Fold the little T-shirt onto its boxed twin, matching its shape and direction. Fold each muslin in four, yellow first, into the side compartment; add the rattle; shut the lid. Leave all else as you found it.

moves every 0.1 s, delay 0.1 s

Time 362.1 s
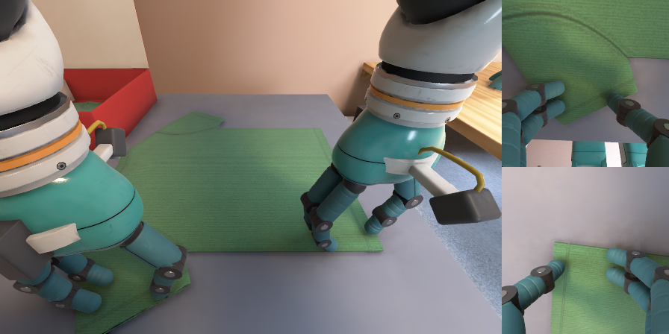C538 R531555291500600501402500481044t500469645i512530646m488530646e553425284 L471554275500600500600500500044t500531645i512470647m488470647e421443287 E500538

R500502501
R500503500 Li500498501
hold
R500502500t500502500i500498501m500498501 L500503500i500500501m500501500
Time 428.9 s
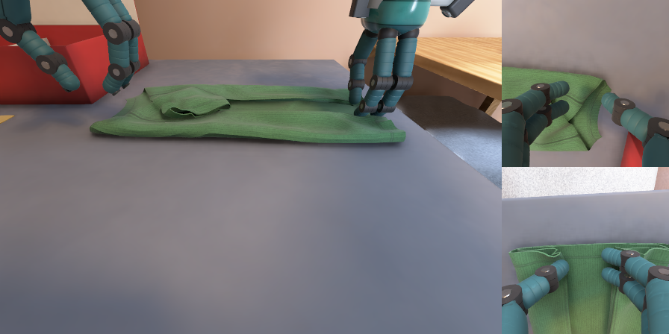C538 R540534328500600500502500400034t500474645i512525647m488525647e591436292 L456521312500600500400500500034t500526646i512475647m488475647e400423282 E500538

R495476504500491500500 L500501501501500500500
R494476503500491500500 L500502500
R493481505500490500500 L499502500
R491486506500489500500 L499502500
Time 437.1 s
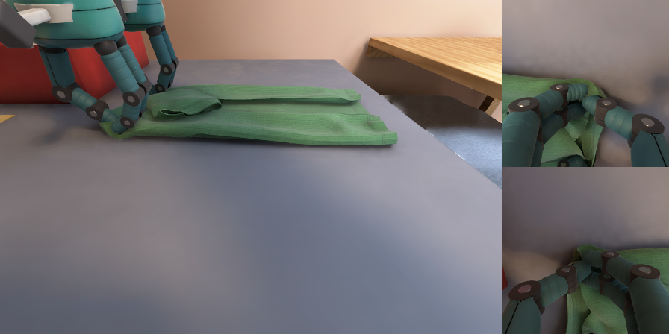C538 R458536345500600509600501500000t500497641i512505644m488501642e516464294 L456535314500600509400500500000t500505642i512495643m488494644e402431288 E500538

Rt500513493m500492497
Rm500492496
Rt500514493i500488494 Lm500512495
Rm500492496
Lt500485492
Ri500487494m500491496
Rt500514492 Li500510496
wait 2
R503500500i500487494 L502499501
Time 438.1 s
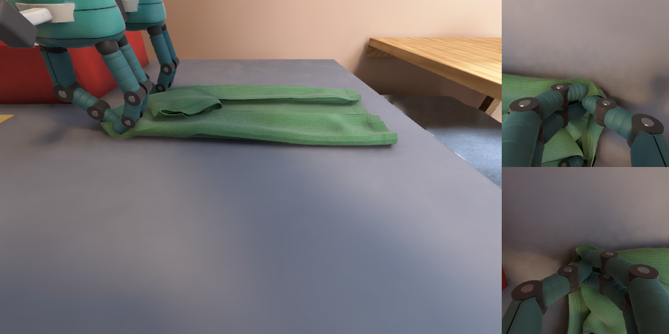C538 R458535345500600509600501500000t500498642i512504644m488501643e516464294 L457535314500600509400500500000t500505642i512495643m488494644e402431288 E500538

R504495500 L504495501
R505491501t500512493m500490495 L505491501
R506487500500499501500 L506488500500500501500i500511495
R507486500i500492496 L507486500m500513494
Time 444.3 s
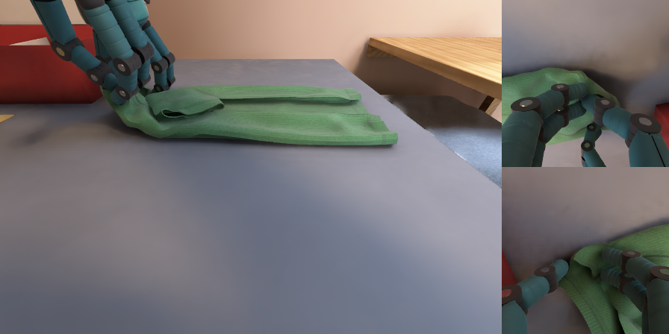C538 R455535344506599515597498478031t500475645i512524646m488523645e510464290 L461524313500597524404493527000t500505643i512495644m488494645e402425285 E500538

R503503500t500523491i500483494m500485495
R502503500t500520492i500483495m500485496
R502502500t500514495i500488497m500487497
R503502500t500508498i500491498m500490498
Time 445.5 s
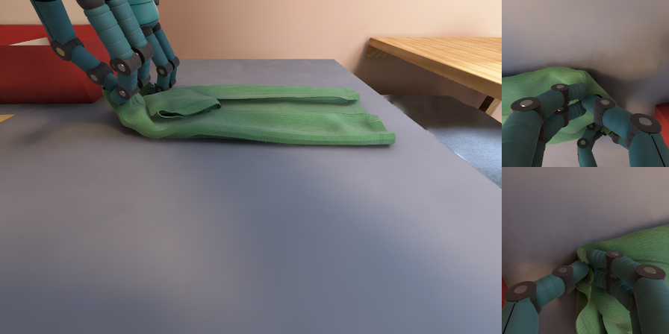C538 R459535344505599515598498478000t500494641i512509644m488508643e516461294 L461524313500597524404493527000t500505643i512495644m488494645e402425285 E500538

R502504500m500489496
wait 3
R502503500
hold
Rm500488495
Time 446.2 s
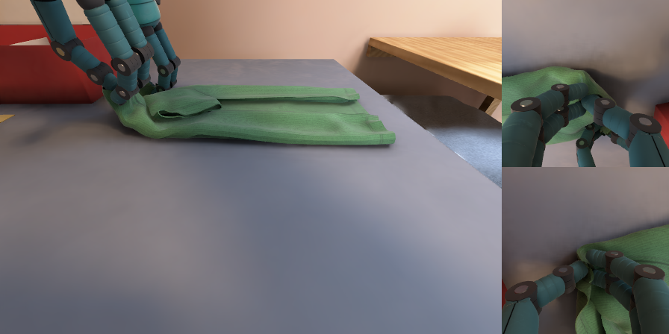C538 R459535343505599515598498478000t500494641i512509644m488508644e517461295 L461524313500597524404493527000t500505643i512495644m488494645e402425285 E500538

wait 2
R502501500500499500500
R502497500500497500500
R502494500499496501500
R502491501499496501500i500487495
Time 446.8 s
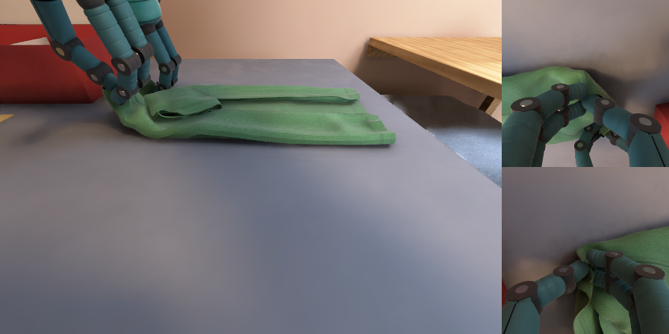C538 R460533343504599514598499482000t500495641i512509644m488508644e518459295 L461524313500597524404493527000t500505643i512495644m488494645e402425285 E500538

R503489501499496501500t500513493
R504488500499495502500
R504488500499494502500t500514493i500487494m500487495
R505488501499494502500
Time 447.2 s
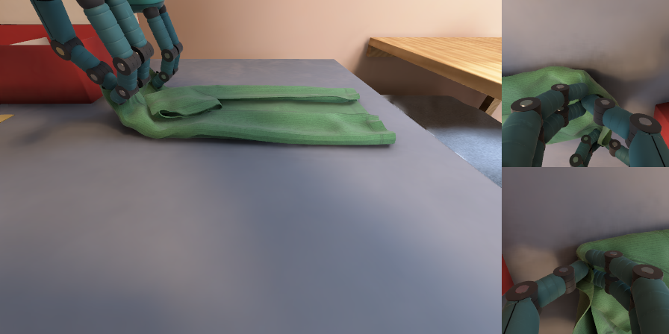C538 R461529343501599513599501489000t500494641i512508645m488508644e523456297 L461524313500597524404493527000t500505643i512495644m488494645e402425285 E500538

R505489501499495502500
R505490500499495502500i500486494m500487494
R505491500499495502500t500515493
R506492500499496502500m500486494
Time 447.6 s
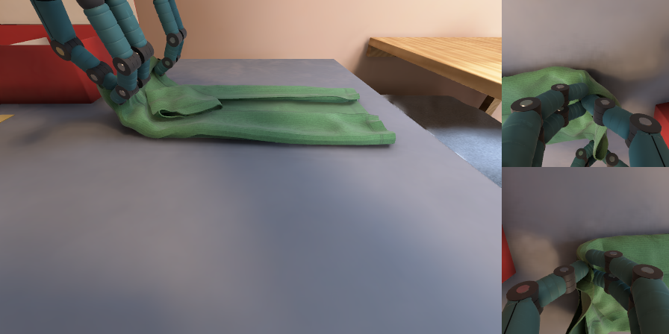C538 R463524344497599512600504497000t500495642i512508645m488508645e528452299 L461524313500597524404493527000t500505643i512495644m488494645e402425285 E500538

R505494500499496501500t500515492
R504495500499497501500t500516491i500485493
R502497500m500485493
hold
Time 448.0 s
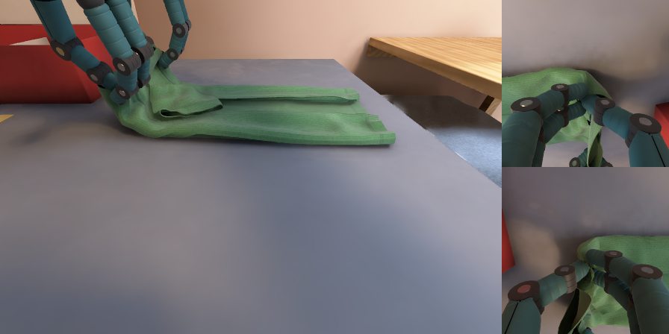C538 R465522343495599511600505501000t500495642i512508645m488508645e531451300 L461524313500597524404493527000t500505643i512495644m488494645e402425285 E500538

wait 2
R500500500 L501499500
R501496500 L503497500500499500500
R503492500 L505493500499498501500
R505490500500500501500 L507491500498497502500e510490501
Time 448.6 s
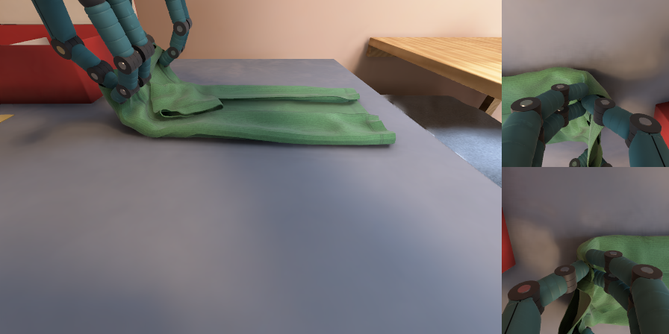C538 R465521344495599511600505500000t500495642i512508645m488508645e532450300 L462524313500597524404493526000t500505643i512495644m488494645e403424285 E500538

R506489500 L509489501498496502500
R507487501500500501500 L510488501498496501500
R507487500500500502500 L511488500498496501500
R509486500 L512487500498495502500
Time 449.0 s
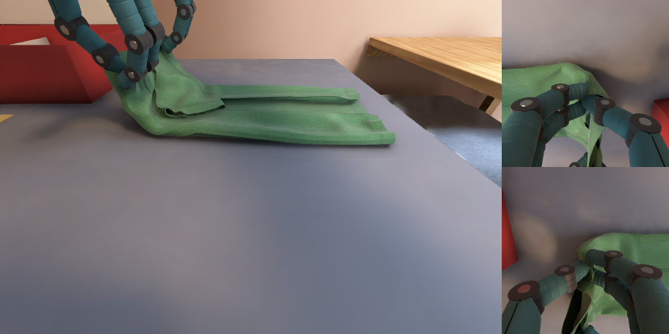C538 R468516344493599511600507501000t500495642i512508645m488508645e536446301 L465519313497598521403492521000t500505643i512495644m488494645e408421286 E500538

R510486500500499501500 L513487500497495502500
R511485501500499501500 L514486500498496502500
R512485501500500502500 L515486500499496502500
R514485500 L516486501499495501500
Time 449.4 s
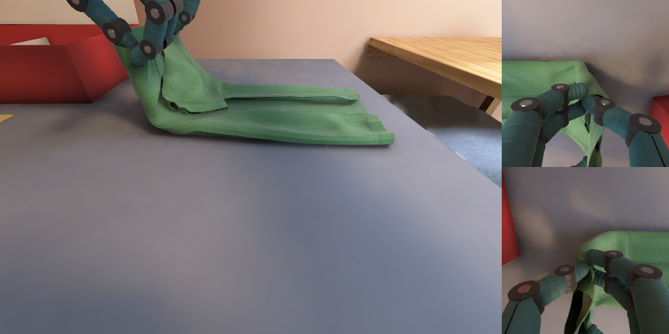C538 R472510344491599511600509501000t500495642i512508645m488508645e543442301 L471513313492598517402490515000t500505643i512495644m488494645e414418287 E500538

R516486500499500501500 L516487501499495501500
R516487500499500501500 L517487500499496501500
R516487500500500502500 L517487500499496502500
R516488500 L518488500499496502500
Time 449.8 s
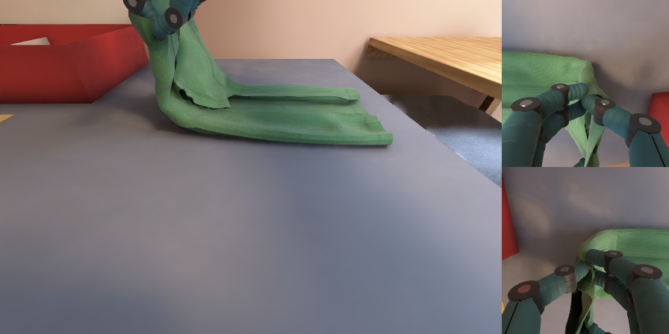C538 R479504344489599510599511501000t500495642i512508645m488508645e551438301 L478507313489598515401488508000t500505643i512495644m488494645e421415288 E500538

R517489500500499501500 L518490500499496501500e520494501
R516491500500499502500 L517491500499497501500
R515492500501500502500 L517492500500497501500
R515494500 L517493500500497501500
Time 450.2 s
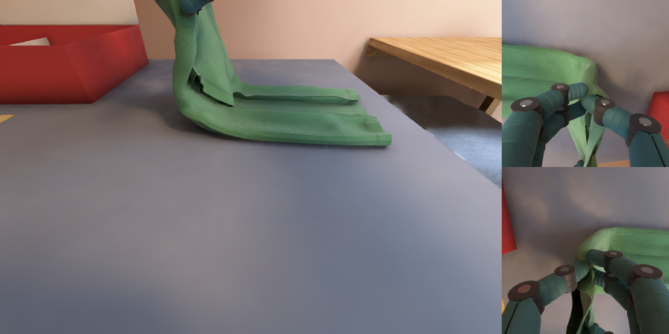C538 R486499344486598511599514502000t500495642i512508645m488508645e559436301 L486502313486598513401486502000t500505643i512495644m488494645e430413288 E500538

R515493500500500501500 L515494501500498502500e519495499
R514494500500500502500 L514495500500498501500e519494497
R513495500e515495497 L513495500500498501500e517494496
R511497500500500501500 L512496500500498501500e515496497
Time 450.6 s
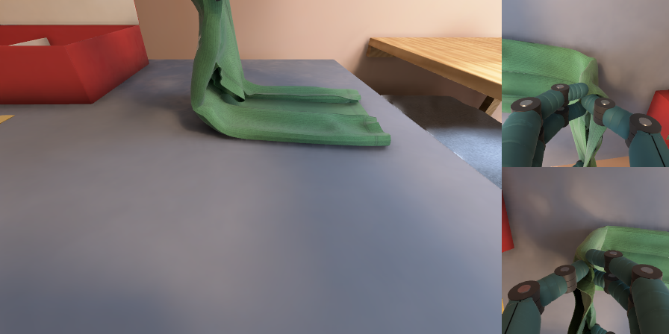C538 R493497343484598512599516502000t500495642i512508645m488508645e566435299 L493500313484598512401484499000t500505643i512495644m488494645e438411287 E500538

R509496500 L510496500e513497498
R505499500500499501500
R502499500 L502500500
R500501500500500500500 L500501500
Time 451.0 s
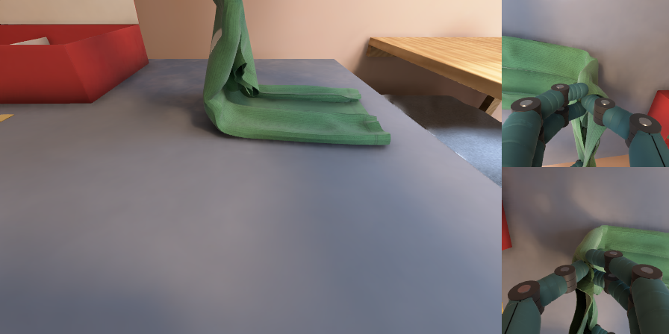C538 R495496343483598512598517502000t500495642i512508645m488508645e569434299 L495499313483598512401483498000t500505643i512495644m488494645e441410287 E500538

hold
hold
hold
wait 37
R505501499 L505500500500499501500
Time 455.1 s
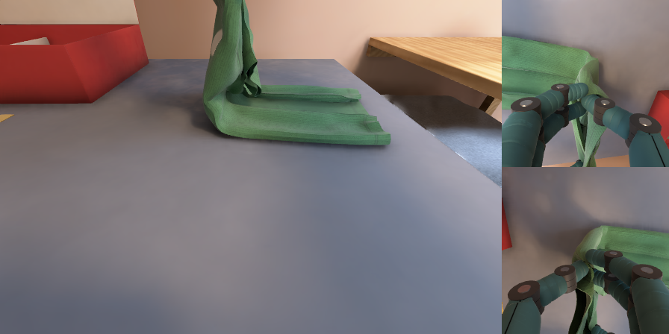C538 R495496343483598512599517502000t500495642i512508645m488508645e569434299 L495499313483598512401483498000t500505643i512495644m488494645e441410287 E500538

R510502499501500501500 L510501499500499502500e516498498
R514503500501500502500 L513503499500500502500e520498497
R516503500500500502500 L515503499500500502500e521500498
R517505500500500502500 L516504499501500503500e523501498
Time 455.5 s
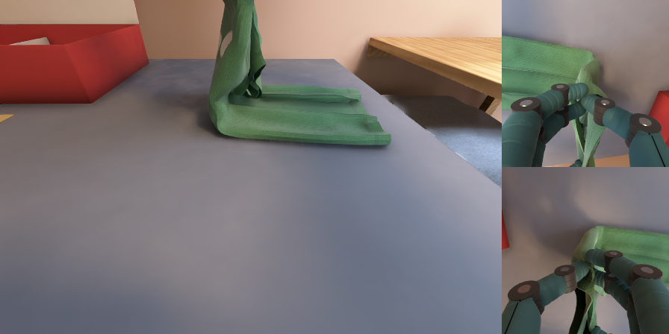C538 R500497343481597513598519502000t500495642i512508645m488508645e575434298 L500500313481597512402481497000t500505643i512495644m488494645e449410286 E500538

R517505500501500503500 L516504499501500503500e524502498
R520507499501500503500 L518506499501499503500e525504498
R520507499500500503500 L519507499501499503500e525505497
R521508500500499503500 L519508499500500503500e527507497
